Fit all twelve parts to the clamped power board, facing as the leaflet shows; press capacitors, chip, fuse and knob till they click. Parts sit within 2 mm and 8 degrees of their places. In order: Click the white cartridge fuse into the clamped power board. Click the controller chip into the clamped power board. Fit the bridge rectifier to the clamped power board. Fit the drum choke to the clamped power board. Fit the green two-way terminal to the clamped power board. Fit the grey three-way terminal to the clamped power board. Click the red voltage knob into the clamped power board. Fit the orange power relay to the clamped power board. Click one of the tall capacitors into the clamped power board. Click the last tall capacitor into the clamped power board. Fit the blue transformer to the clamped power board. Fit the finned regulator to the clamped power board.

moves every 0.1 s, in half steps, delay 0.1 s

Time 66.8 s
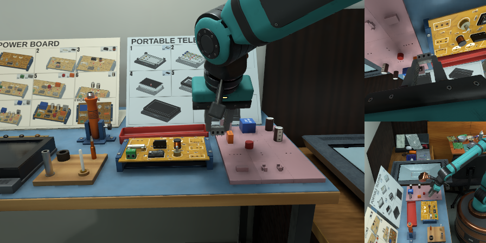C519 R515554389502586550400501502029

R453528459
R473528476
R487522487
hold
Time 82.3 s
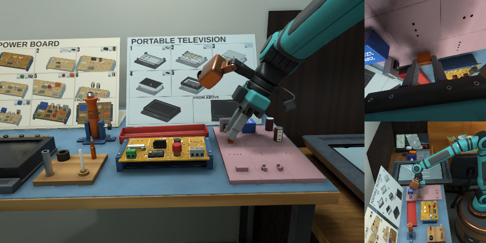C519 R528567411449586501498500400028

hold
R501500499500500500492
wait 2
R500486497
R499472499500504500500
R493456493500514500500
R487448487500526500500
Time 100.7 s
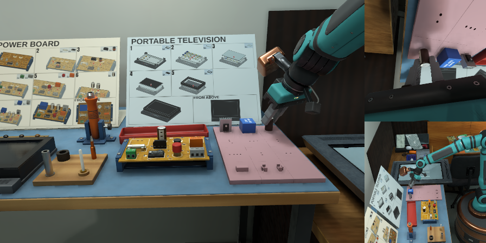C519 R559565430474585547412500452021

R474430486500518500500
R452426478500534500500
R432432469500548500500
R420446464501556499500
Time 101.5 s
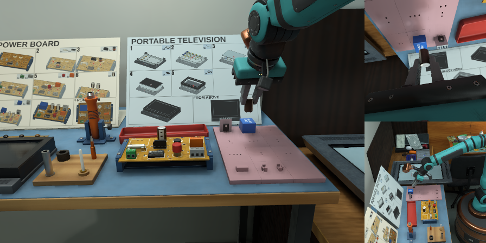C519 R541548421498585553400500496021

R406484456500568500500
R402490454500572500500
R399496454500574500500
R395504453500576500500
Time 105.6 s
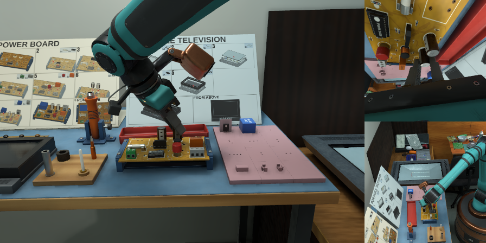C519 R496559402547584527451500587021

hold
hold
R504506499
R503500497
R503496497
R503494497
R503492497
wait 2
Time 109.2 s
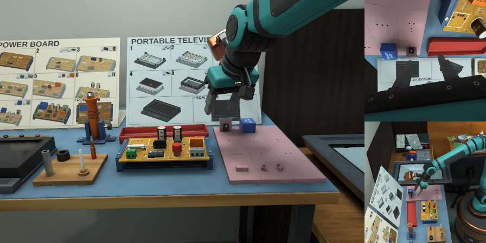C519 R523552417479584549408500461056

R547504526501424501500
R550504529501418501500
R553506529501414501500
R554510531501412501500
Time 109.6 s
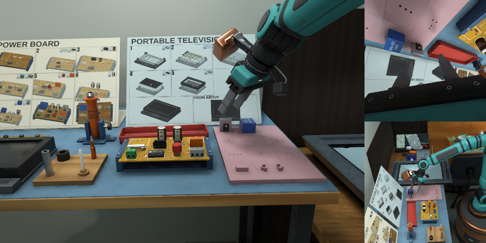C519 R531553421460584537432500427056

R554516531500414500500
R550520526500420500500
R543528522499432501500
R533528515499448501500
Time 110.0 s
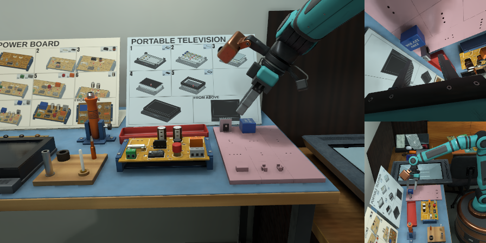C519 R539555427447584514475501403056

R517520508
R507508501500486500500
hold
hold
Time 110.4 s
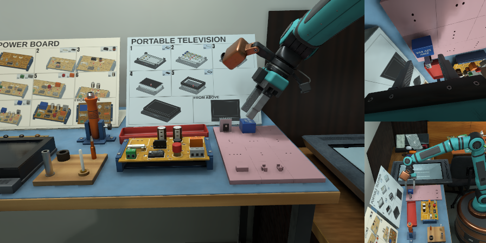C519 R543559429445583502497500400056

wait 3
R499498499
hold
hold
R499516499499500499500
R499532499
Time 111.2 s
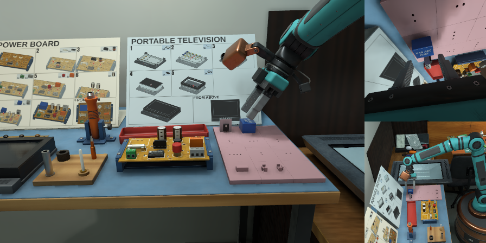C519 R543559429445584501498500400056

R499538499
R499530499
R499518499
R499510499
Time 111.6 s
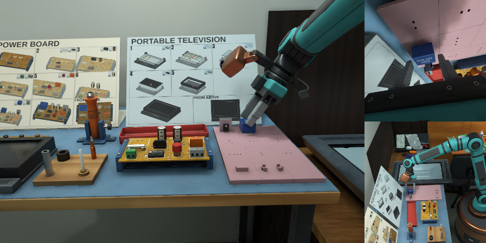C519 R543565429445584501498499400056

hold
hold
hold
R500498497501500499480
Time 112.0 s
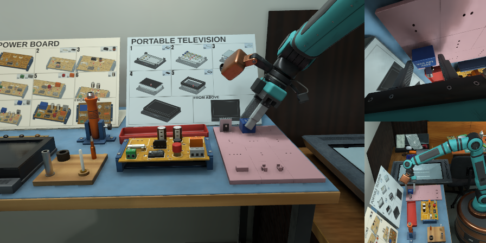C519 R543566429445584501498500400056

hold
hold
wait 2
R500498500500500500491
hold
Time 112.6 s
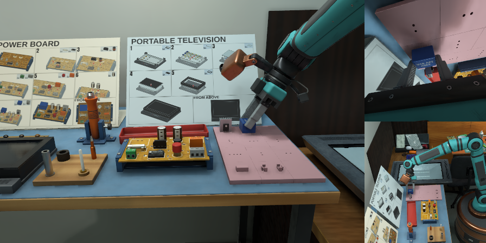C519 R543566429446584501498500400044

hold
hold
R500486497
R499470499
R493446496500504500500
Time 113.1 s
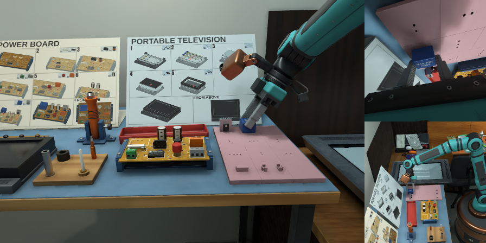C519 R543566429446584501498500400043

R484424493500510500500
R463408483500522500500
R442402474500536500500
R419412465501550501500
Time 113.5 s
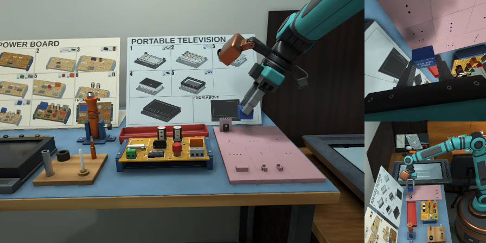C519 R540554428446584505490499400043

R408426463501558501500
R401444458501562501500
R399456460501564501500
R399468457501564501500
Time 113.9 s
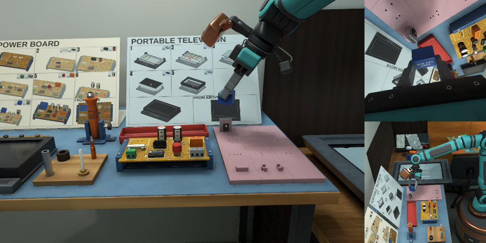C519 R525543422451584522459499409043

R401476458501564501500
R401484458501564501500
R402490460503562500500
R402498460503562500500
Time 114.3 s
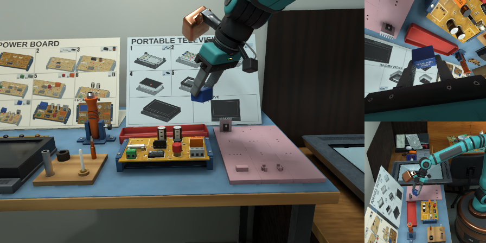C519 R508539416462584538428499430043

R402502460501560501500
R403510461501560501500
R405516460501560501500
R406528461501560501500
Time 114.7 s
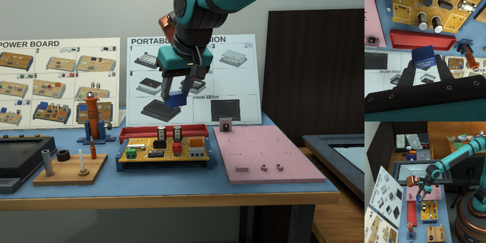C519 R492541410478584549409500459043

R409538461501558501500
R419550468500552500500
R432558472500544500500
R455562481499532501500
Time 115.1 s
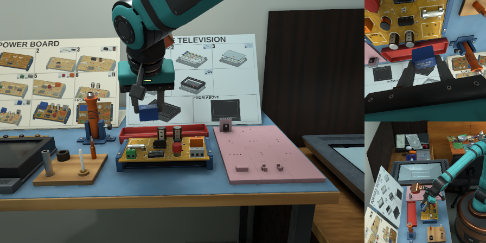C519 R477548404495584554400500490043

R473556488
R490542493499508501500
R497524494500504500500
R501512496500502500500
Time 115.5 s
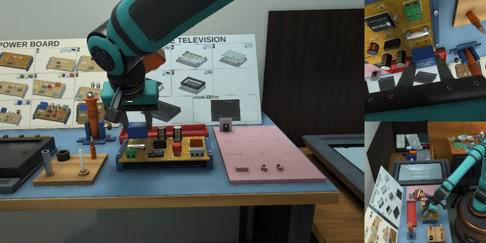C519 R472557402500584554400500501043

hold
hold
hold
R501496499
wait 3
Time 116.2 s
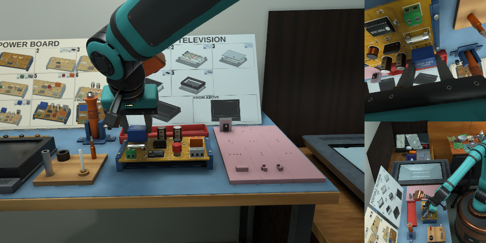C519 R472558402501584554400500502043

R504496499
hold
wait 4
R501500499503502500500
R501502499
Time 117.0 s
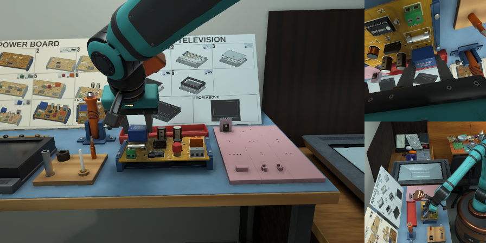C519 R472558402501584554400500502043

R501504499
R501504499
R504504499
R503504497
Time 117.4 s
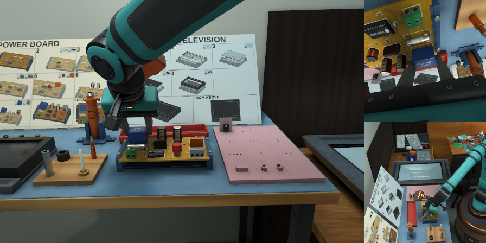C519 R472560402501584555400500503043

R501504499
hold
hold
hold
R503498500500500500510
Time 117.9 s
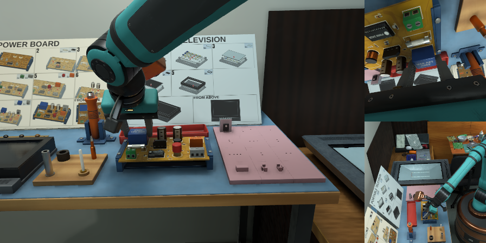C519 R472561402501584555400500503043

R503498500500500500508
hold
hold
R503488497
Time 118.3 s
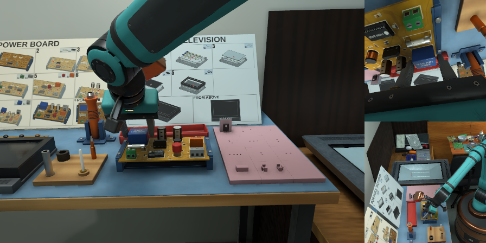C519 R472561402501584555400500503051

R503470497
R511450503
R530438512
R558438526
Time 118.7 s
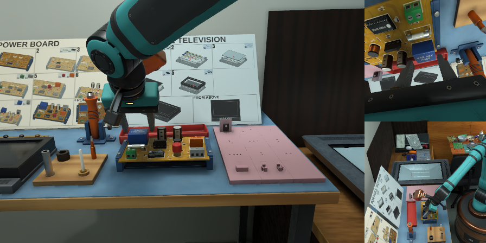C519 R473556403501584555400500503051

R588446542499500501500
R612458554499500501493
R625474561
R629484563
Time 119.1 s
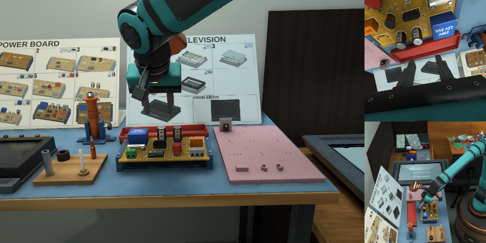C519 R487548410501584554400499503044

R632494563
R632502563501500499500
R631512561500500497500
R622520558
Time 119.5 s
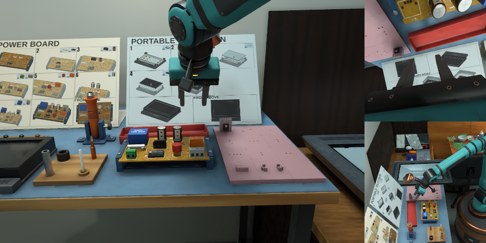C519 R509547420501584554400499502044

R609530551
R587538540
R562544528
R537540517
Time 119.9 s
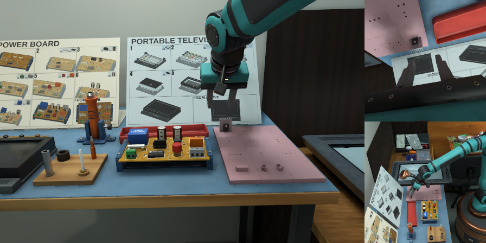C519 R526553428501585553400500502044

R518526507500500500500
R507510501
hold
hold
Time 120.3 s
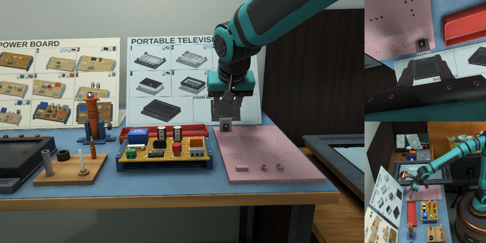C519 R529557430501585553400500502044

hold
R501516499
R501534499
R501540499
R501532499
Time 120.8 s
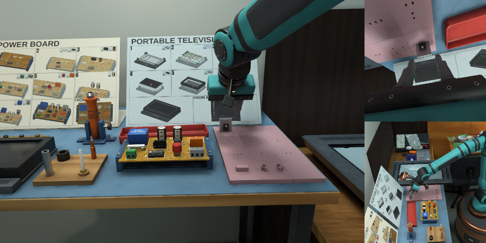C519 R529561430501585553400500502044

R501520496
R500510497
hold
hold
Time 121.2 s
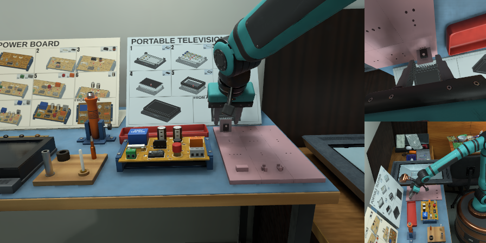C519 R529564430501585553400500502044

R501498499500500500480
R501498499
R501500499
hold
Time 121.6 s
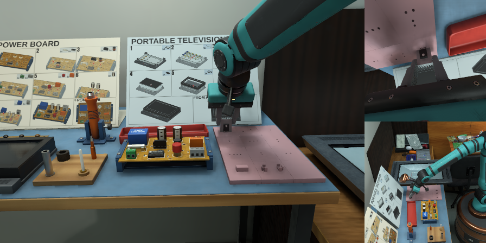C519 R529565430501585553400500502031

hold
R501500499500500500492
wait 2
R501486499
R500472497
R491454486
R477444469
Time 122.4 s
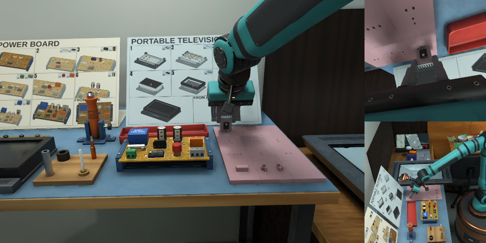C519 R529562430501585553400500502031

R457446444
R441454423
R430468409
R426478404
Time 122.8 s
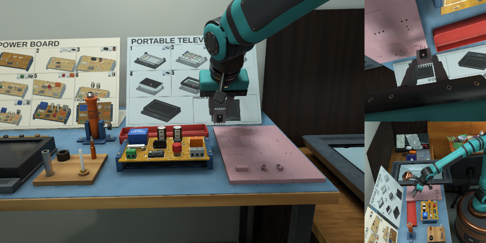C519 R522554421501584554400500502031

R430490409
R437502419
R451510435
R463516449
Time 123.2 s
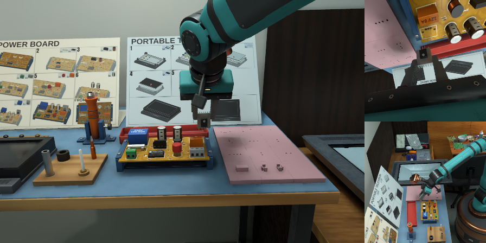C519 R510553407501584554400500502031

R479518470
R490514485
R497510494
R500504497
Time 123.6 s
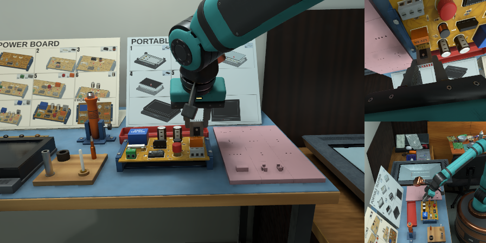C519 R507556402501584553400500502031

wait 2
R501498499
R501500499
R501502499
R501504499
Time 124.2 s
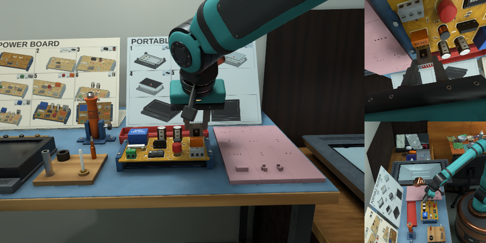C519 R506557402501585553400500502031

R501506499
R501506499
R501506499
R501506499
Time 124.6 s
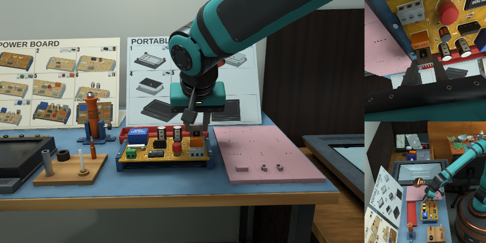C519 R507558402501585553400500502031

hold
hold
hold
R500500497501500501510
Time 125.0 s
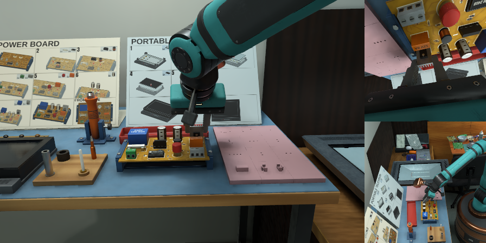C519 R507559402501584554400500502031

R500500497501500501508
hold
R501496499500500500500
R501486499
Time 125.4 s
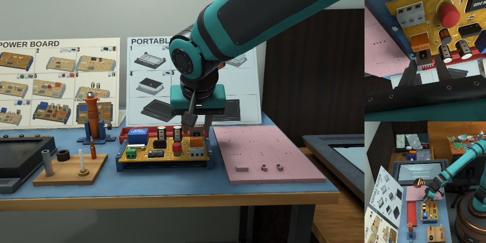C519 R506559402501584554400499502039

R501466499
R503440497
R503416494
R508400486500500500531
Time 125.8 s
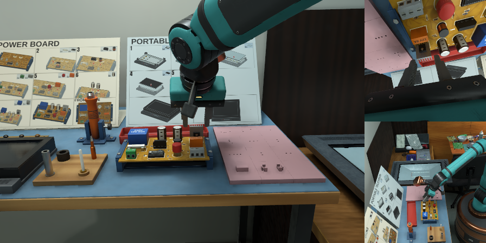C519 R507554402501584554400500502039

R512388473
R519386460
R524392450
R524410450
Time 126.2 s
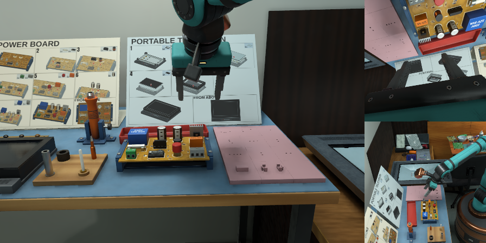C519 R509536397501584554400500502070

R519436457
R512460470
hold
R504490493
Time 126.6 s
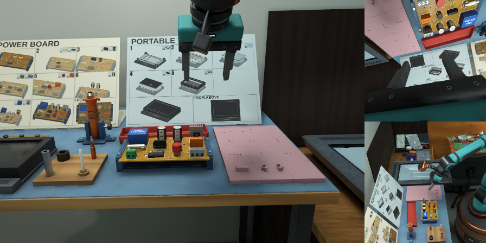C519 R511526391501584554400500502070

hold
hold
hold
hold
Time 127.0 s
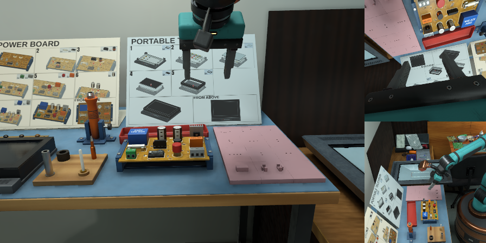C519 R512525391501584554400500502070

R500498497
hold
hold
hold
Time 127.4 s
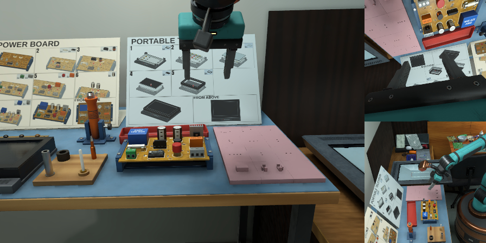C519 R512525390501584554400500502070

hold
hold
hold
hold
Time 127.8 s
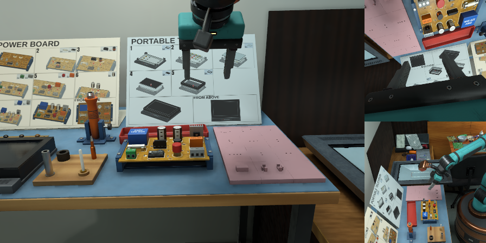C519 R512525390501584554400500502070

done
